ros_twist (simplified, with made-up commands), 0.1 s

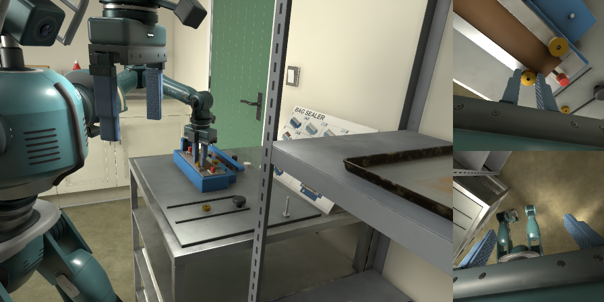R 379 -173 383, 0 0 -100, 0 -100 0, 110. L 296 435 103, 0 1 -100, 90 -43 -1, 24. Base. Camera 577 -549 481, -18 93 -31, 98 21 5

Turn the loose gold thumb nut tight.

right_twist: {linear: {x: 0.000, y: 0.000, z: 0.000}, angular: {x: 0.00, y: 0.00, z: 0.00}}
right_gripper: {position: 0.110}
left_twist: {linear: {x: 0.000, y: 0.000, z: 0.000}, angular: {x: -0.03, y: 0.01, z: -2.10}}
left_gripper: {position: 0.016}
cmd_vel: {linear: {x: 0.000, y: 0.000}, angular: {z: 0.00}}
